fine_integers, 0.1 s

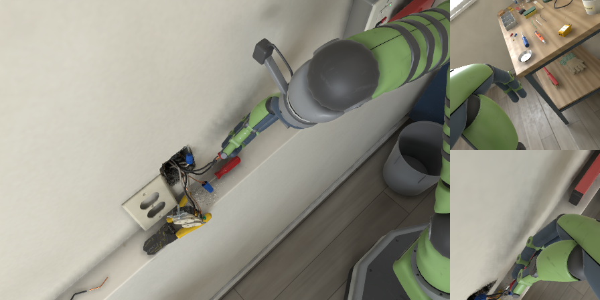R 359 -606 122, 72 -24 -65, -69 -34 -64, 3, tips 15 32 146, 24 51 144, 6 49 144. L 519 -54 126, 0 0 -100, -100 0 0, 118, tips 15 27 141, 23 -110 144, 6 -110 144. Camera 528 -375 688, -25 -37 -89, -75 66 -6
35918,-60643,12235,-20794,16072,-11351,261,1540,3214,14647,2395,5060,14439,618,4889,14395,51876,-5360,12555,22214,-22215,-43,11810,1512,2747,14094,2315,-11017,14383,611,-11028,14370

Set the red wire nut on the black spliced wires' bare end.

35800,-60613,12275,-20801,16088,-11345,0,1640,3437,14597,2263,4767,14318,622,4752,14367,51814,-5345,12577,22213,-22213,-20,11810,1512,2747,14094,2315,-11017,14383,611,-11028,14370
